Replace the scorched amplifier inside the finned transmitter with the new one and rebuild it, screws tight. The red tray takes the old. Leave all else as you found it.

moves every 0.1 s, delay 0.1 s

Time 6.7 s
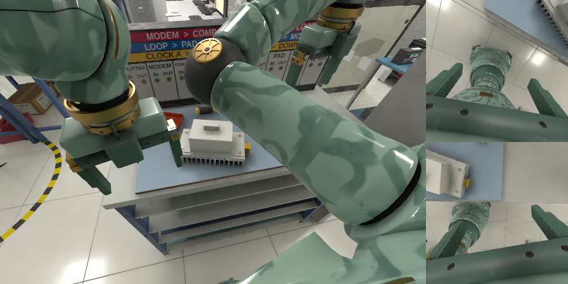C547 R557552345500600500590500544110e500527310 L469562290500600501590500544110e404502259 E474547

hold
L500500499 B501499499
B504498496
R501500500 B507495492
B510493487
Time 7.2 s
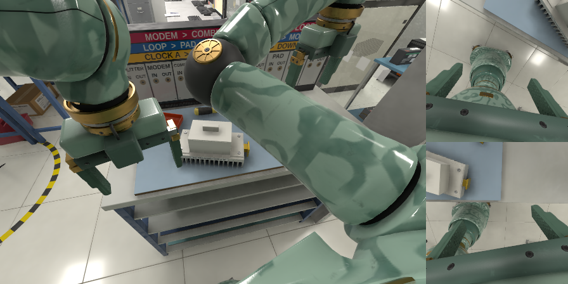C547 R556552345501600500590499544110e499527310 L469562290500600501590500544110e404502258 E474547

B514491483
B517489480
B519487478
R500500500 B521485475
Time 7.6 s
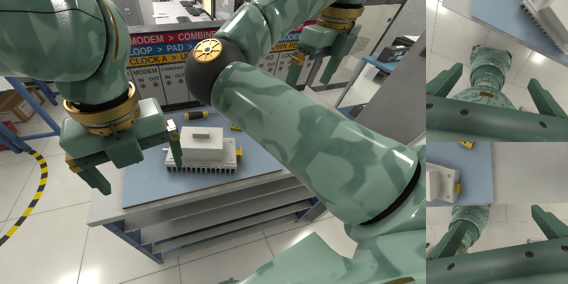C547 R557552345501600500590499544110e500527311 L469562290500600501590500544110e404502259 E474547

L501499500 B523484473
B524483472
B524483471
B524483471
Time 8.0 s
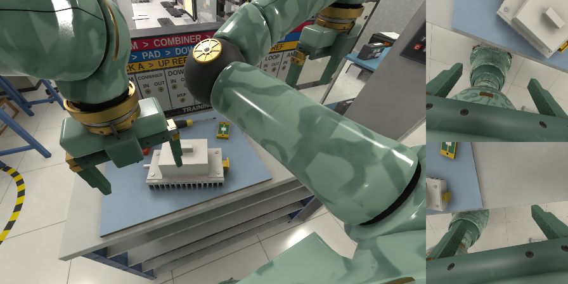C547 R557552345501600500590500544110e498527309 L469562290500600501590500544110e403502256 E474547

B523484472
B522485473
B521486475
B519487478
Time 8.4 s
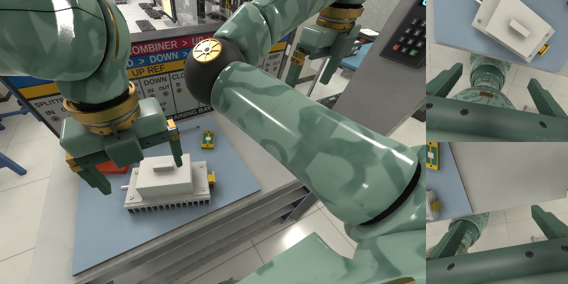C547 R556552345500600500590500544110e500527310 L469562290500600501590500544110e404502258 E474547

B516489481
B513491484
B510493488
B507495492
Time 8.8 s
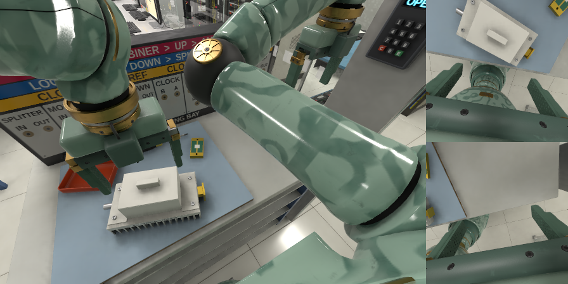C547 R556552345500600500590500544110e499527310 L469562290500600501590500544110e404502257 E474547

R500499499
hold
hold
hold
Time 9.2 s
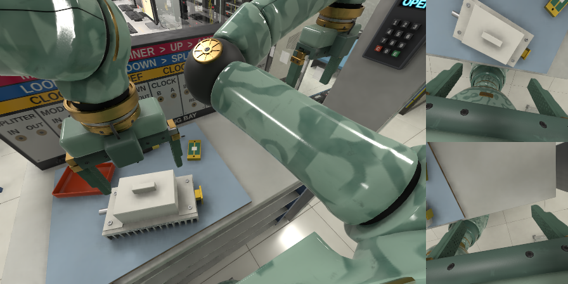C547 R557552345500600500590500544110e500527311 L469562290500600501590500544110e404502259 E474547

hold
E501500
E514498
E539494
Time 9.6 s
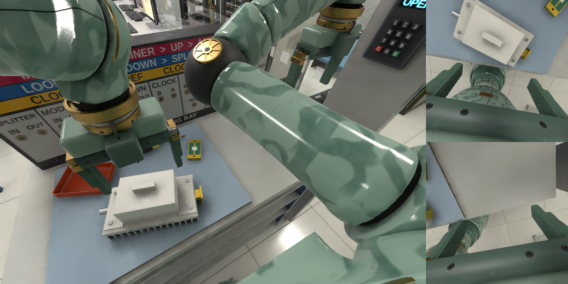C547 R557552345500600500590500544110e500527310 L469562290500600501590500544110e404502259 E474547

E564490
E573488
E559490
hold
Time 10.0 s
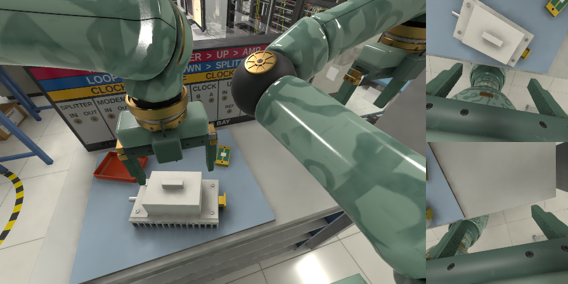C545 R580553329500600500597500524110e517528308 L483563294500600501597500524110e412503277 E486545

hold
hold
hold
hold
hold
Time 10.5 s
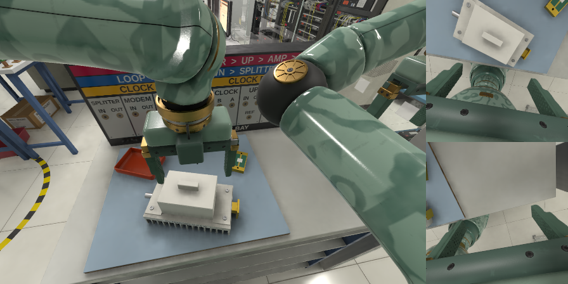C544 R591553319500600500599500512110e526528305 L491563296500600501599500512110e419503287 E493544

L499498500500500499460
L491491505501500494460
L482483510502500488460
L476477514502499484476
L474474516502499482500
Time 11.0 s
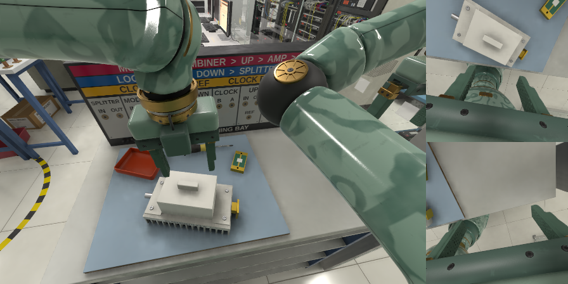C544 R591554319500600500599500512110e526528305 L487560298509600502599491512070e410505285 E493544

L474473517503499481500
L474473516503499481500
L474473516502500482500
L474473516502500482500
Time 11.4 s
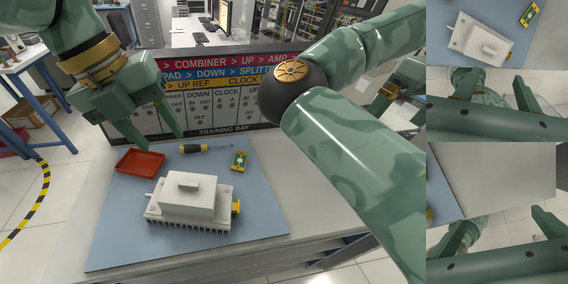C544 R591553319500600500599500512110e526528305 L475548305537593506592463513056e390514276 E493544

L474473517503499482500
L474473516502499482500
L476475514502499484500
L481479511502500487500
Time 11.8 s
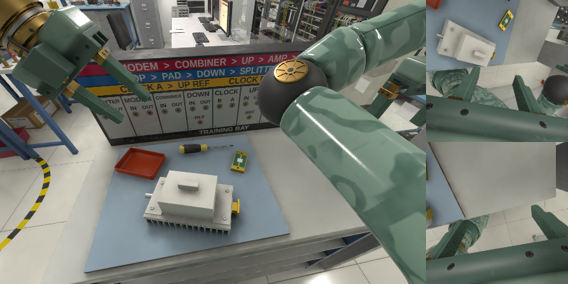C544 R591553319500600500599500512110e526528305 L465538312558581509580442511056e378522267 E493544

L490488506501500492500
L497496502
hold
hold
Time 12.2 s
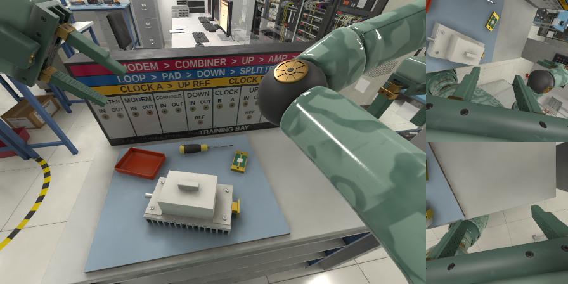C544 R591553319500600500599500512110e526528305 L458531316570570511570429510056e375525263 E493544

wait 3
L501499499
hold
hold
L500500499
hold
R501499499
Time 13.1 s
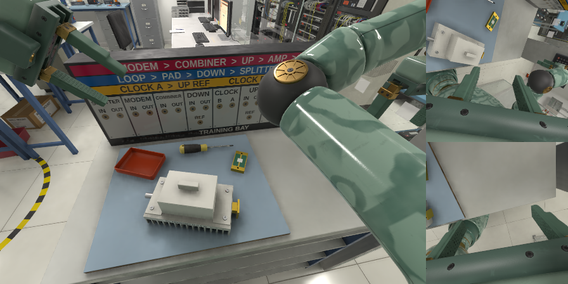C544 R591553319500600500599500512110e526528305 L458531316570571511570429510056e375525264 E493544

R503498498499501499500
R507497496498502497500
R512496494498502494500
R517494492496503492500
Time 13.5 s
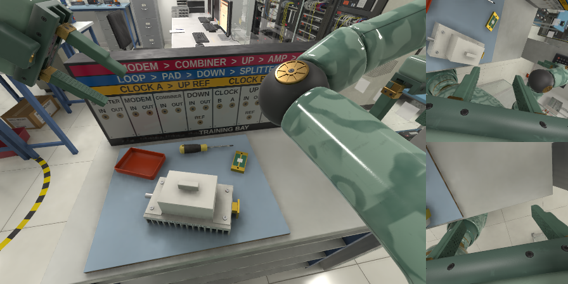C544 R594553318504600498599497510110e527528305 L458531316570571511570429511056e375525263 E493544

R520491489495505490500
R524487486494506487500e515517507
R526484484492507484500
R527480483490508482500
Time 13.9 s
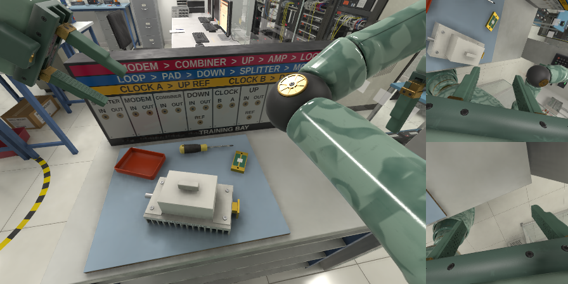C544 R603548313520597489598480504110e532533307 L458530316570571511570429511056e375525264 E493544

R526475481489509479500
R524470480487509477500e522529504
R519466480485509474500e526533503
R513462482484510471500e527535501
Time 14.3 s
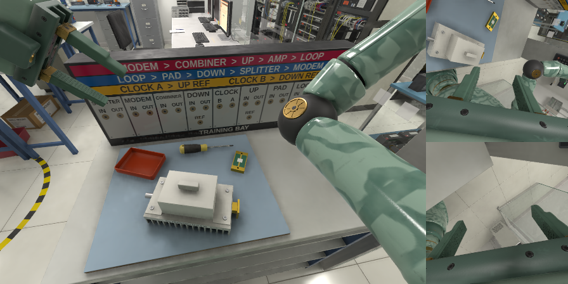C544 R612538306543586471589454498110e540544310 L458531316570571511570429510056e375525264 E493544

R505458485482510469500e528536498
R496455491480509467500e530537495
R485456497478509465500e531538491
R472460504477509462500e533540487
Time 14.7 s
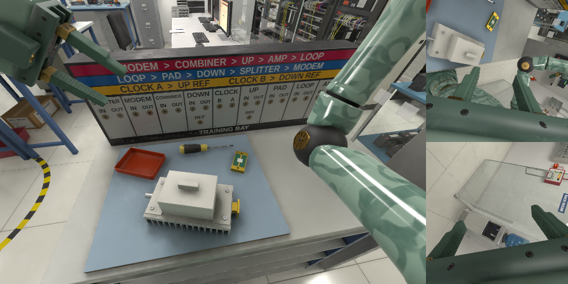C544 R614520300568548445559420504110e552559309 L458531316570571511570429510056e375525263 E493544

R460466513476508460500e534539483
R448476521475506458500e535538480
R434487525476506456500e534534477
R417498526479507451500e530527478
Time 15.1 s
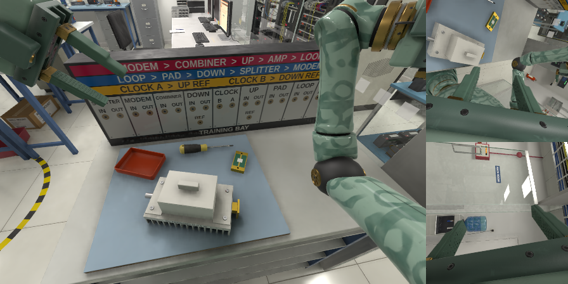C544 R597506305571483431508405532110e566575302 L458531316570571511570429511056e375525263 E493544

R396507521486507445500e523517484
R373516510496506437500e512505494
R362524498507505434500e501493505
R367532490514504435500e492483513
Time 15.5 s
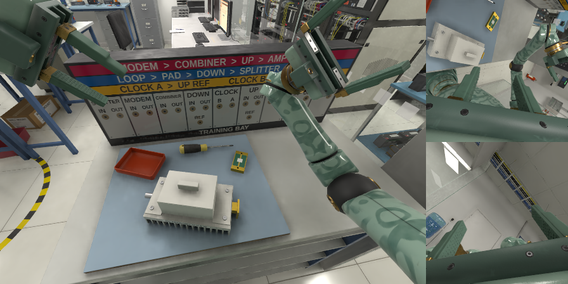C544 R546510314514426434437442551110e574583296 L458531316570571511570429511056e375525263 E493544

R379542488518505438500e489478516
R396551490520507443500e489474517
R414560496521510447500e490473516
R431566503523512449500e492473514
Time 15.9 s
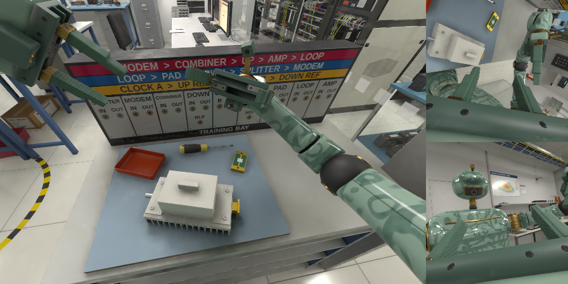C544 R502527310460453421413493548110e570574302 L458531316570571511570429511056e375525264 E493544

R450568511524513453500e494473512
R467567519524514458500e496473511
R482562526525514463500e498474509
R495555532526514466500e499476508
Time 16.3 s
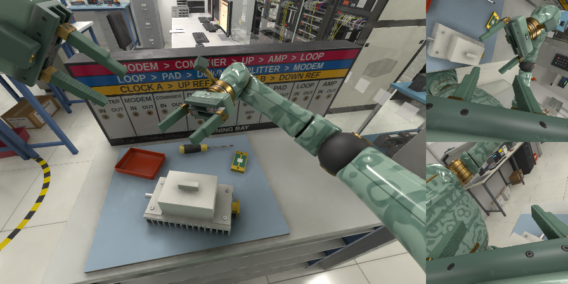C544 R478560317434525429436531570110e566564307 L458531316570571511570429511056e375525264 E493544

R505545535525513470500e501478506
R511537537523512474500e501479505
R515529537522510478500e502481504
R518521537521509481500e502483503
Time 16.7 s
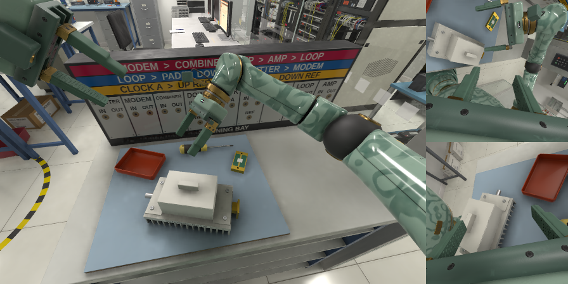C544 R481579332445572457463525590110e566554310 L458531316570571511570429511056e375525264 E493544

R519515534518508484500e502486502
R517509529515507486500e502487501
R515506524513506489500e501490502
R512503519510505492500
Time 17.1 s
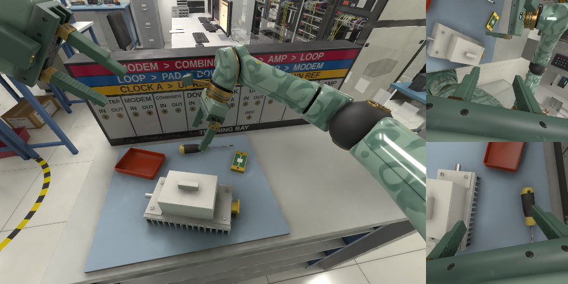C544 R488585345458589481476510597110e567548311 L458531316570571511570429511056e375525264 E493544

R509501513507503495500
R505500507505502497500
hold
R500499500
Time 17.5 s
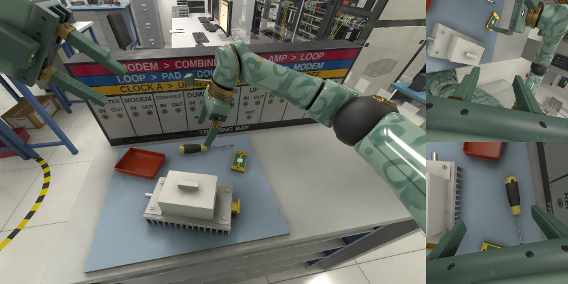C544 R492586351466594494483500598110e568545311 L458530316570571511570429511056e375525264 E493544

hold
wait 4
R500499498
hold
hold
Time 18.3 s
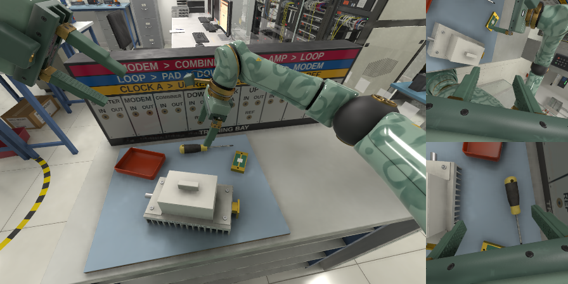C544 R492585351466594494483500598110e568545311 L458531316570571511570429511056e375525263 E493544

hold
R498511506500499500460
R496524513500499499460
R493534518500499499460
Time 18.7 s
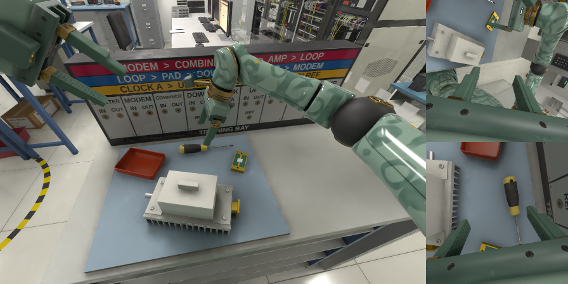C544 R491589353466594494482500598080e567546312 L458530316570571511570429510056e375525264 E493544

R493537520500499500482
R494533518
R496525513
R497513507
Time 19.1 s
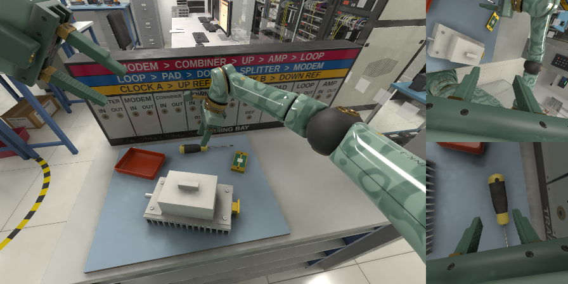C544 R489603361467594493480501598052e557551311 L458531316570571511570429511056e375525263 E493544

R499504502
hold
R501499500500500500500
R500499500
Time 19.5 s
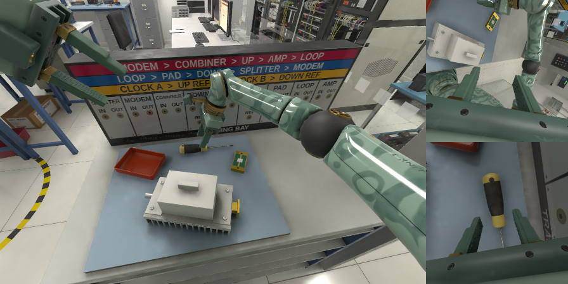C544 R488606362467594493481500598052e553552311 L458530316570571511570429510056e375525264 E493544

hold
R500501499
R499508499500502500500
R498515498501504500500
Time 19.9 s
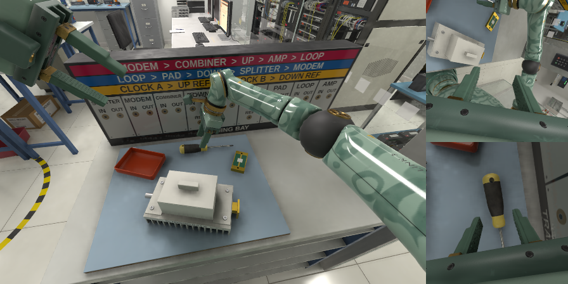C544 R488606362467594493481500598052e553552311 L458531316570571511570429511056e375525264 E493544

R498516498501504500500
R499515499
R500515500
R500513499
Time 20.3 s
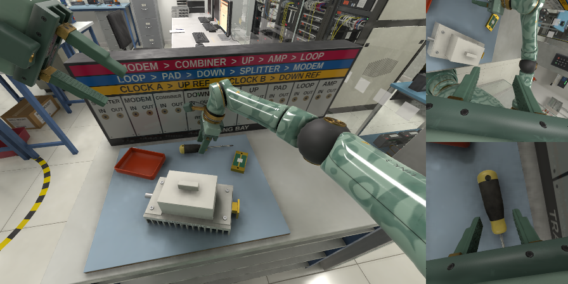C544 R487613362467594495485500599052e553556310 L458531316570571511570429511056e375525264 E493544

R500508499
hold
hold
R500500500500500500460
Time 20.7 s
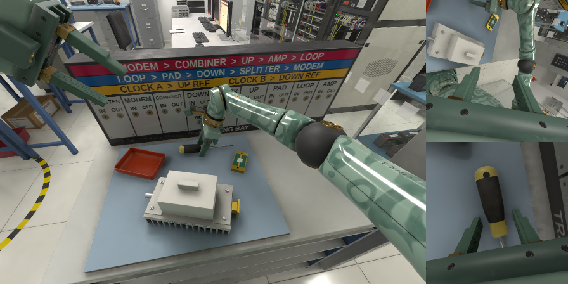C544 R487616362466594495485500599052e552558309 L458530316570571511570429510056e375525264 E493544

R500500500500500500460
R500500499500500500460
hold
R500499499
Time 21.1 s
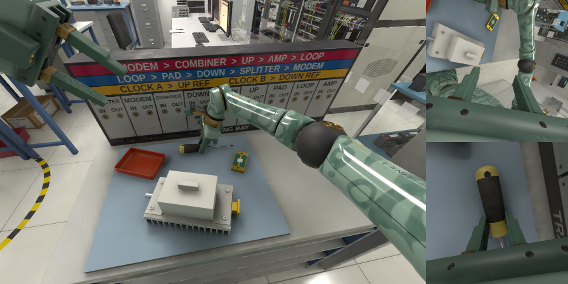C544 R487616362466594496485499599027e553558309 L458531316570571511570429511056e375525263 E493544

R500491499
R500481499
R500474499
R501473499
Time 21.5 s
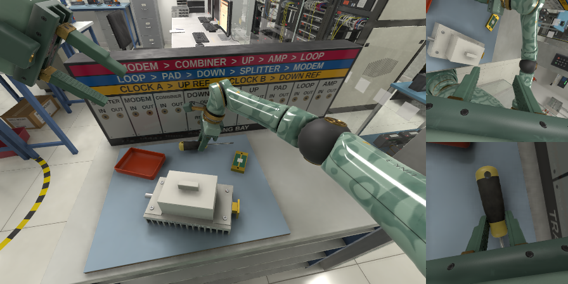C544 R487612362467594495485499599027e553556310 L458531316570571511570429511056e375525263 E493544

R500475500
R500479500
R500488499
R500496499
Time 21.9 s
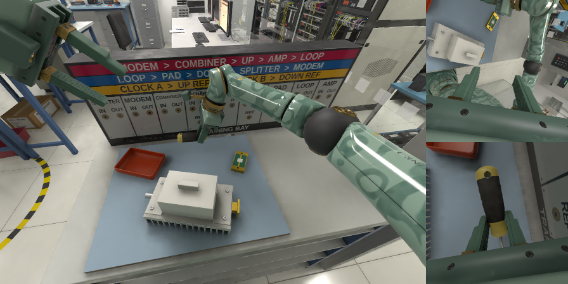C544 R487601362467594496485499599027e555551311 L458531316570571511570429511056e375525263 E493544

hold
hold
R500482499
R500465499500500501500
R500454495499500503500
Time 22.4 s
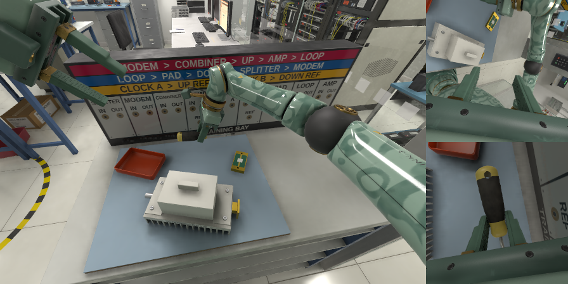C544 R487599361466594495485500599027e555549311 L458531316570571511570429511056e375525263 E493544

R499451488499500506500
R497454477498499511500
R496462467497499516500e533512497
R495471462496499519500
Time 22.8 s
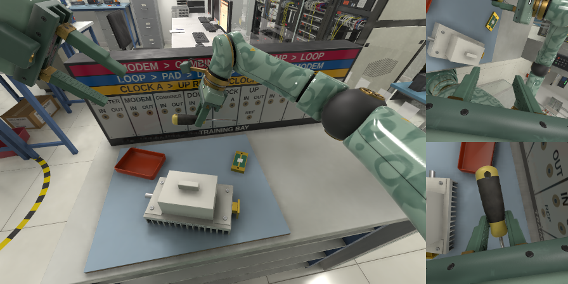C544 R487581358460592495485499599027e563542312 L458531316570571511570429511056e375525263 E493544

R495476461496499520500 L501500499
R494480461496499519500 L505506500
R494481461496499519500 L510512501500499500500
R495481461496499520500 L512514502
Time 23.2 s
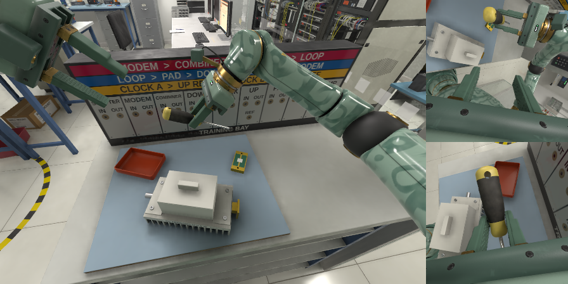C544 R484568340435575490484499599027e576553309 L459532316570571511570429510056e375526264 E493544

R496481462496499519500 L512514502
R497482466497499517500 L511514502500499500500
R497485471497499515500 L510513501
R498492484498499509500 L506507500
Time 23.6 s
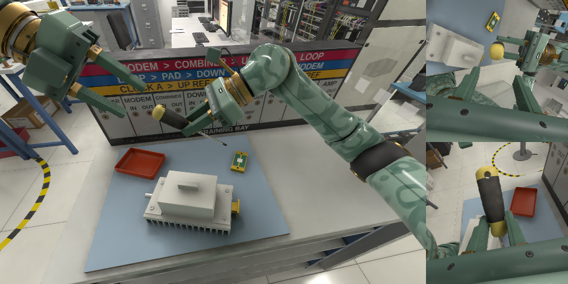C544 R482561326419556486483500599027e583566303 L464537317570571511570429511056e376528266 E493544

R499497494
L500500500
hold
hold
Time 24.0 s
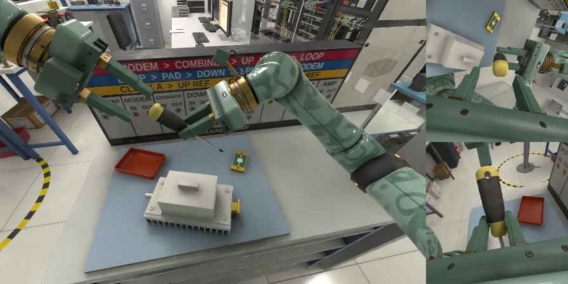C544 R481558320413547484482500598027e584570301 L466540317570571512570429512056e377529267 E493544

hold
L509505501
L518510503
L520513503
L517514502
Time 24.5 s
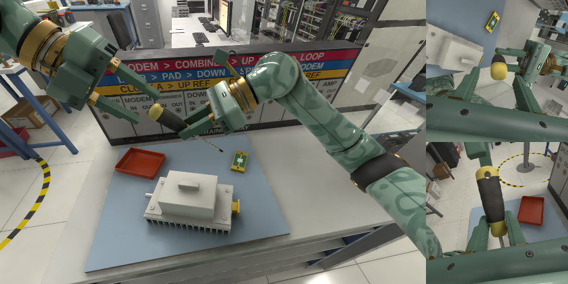C544 R481558320413547485482500598027e584570301 L470542318570571512570429512056e379530269 E493544

L515514502
L514514502
L514514502
L513513501
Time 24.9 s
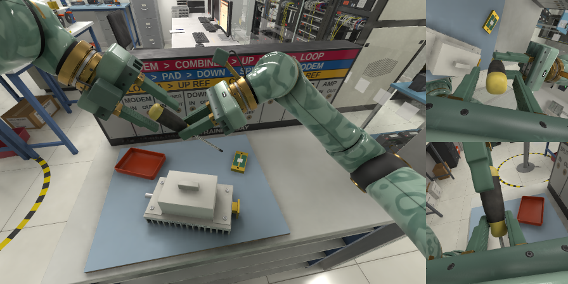C544 R481558320413547485482500598027e584570301 L476549319570571512570429512056e382532273 E493544

L508507500
L503502500
hold
hold
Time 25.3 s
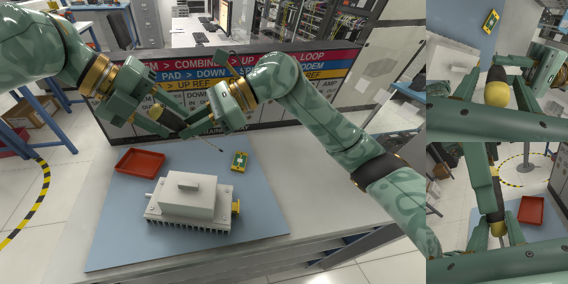C544 R481558320413547485482500598027e584570301 L480552320570571512570429512056e384534275 E493544

L500499499500499500460
L500499499500499500460
L500500499500500500460
L500500499500501500471
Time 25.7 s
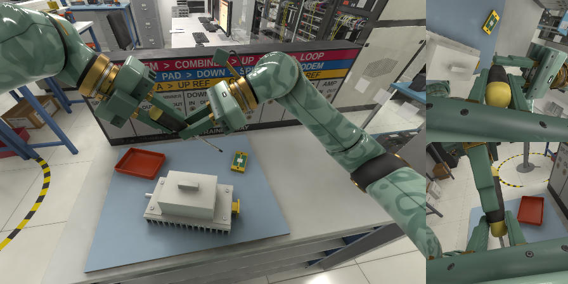C544 R481558320413547485482500598027e584570301 L480552320570571512570429512029e384534275 E493544

hold
hold
R500499499500500500524
hold
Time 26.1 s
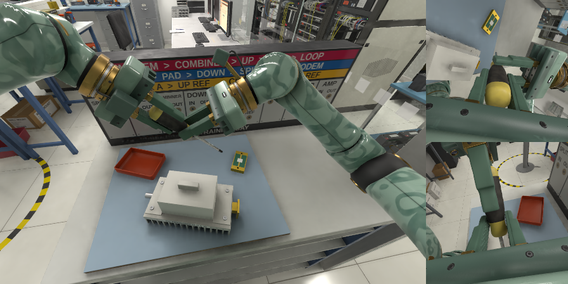C544 R481558320413547485483500599030e584570301 L480553320570571512570429512029e384534275 E493544

hold
hold
R507496501
R519490503
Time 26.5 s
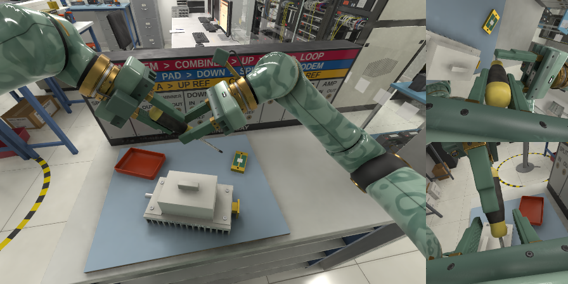C544 R481558320413547485483500599051e584570301 L480553320570571512570429512029e384534275 E493544

R526486504
R527485504
R520495507500499500468 L500499499499500504500
R510511513 L498499499498500511500
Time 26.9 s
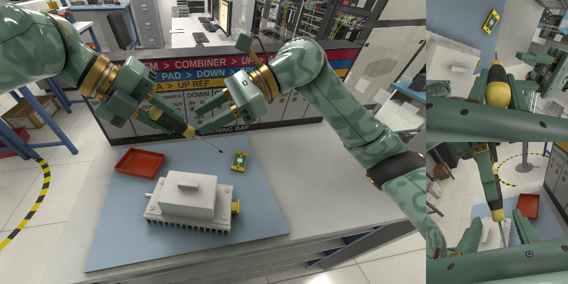C544 R491553322413547485483500599051e590567299 L480553320570571512570429512029e384534275 E493544

R503526521500499500500 L497499500498500515500
R501536527 L497499499497500517500
R501542531500499500500 L496499499497500517500
R501543532500499500500 L496499499498500517500
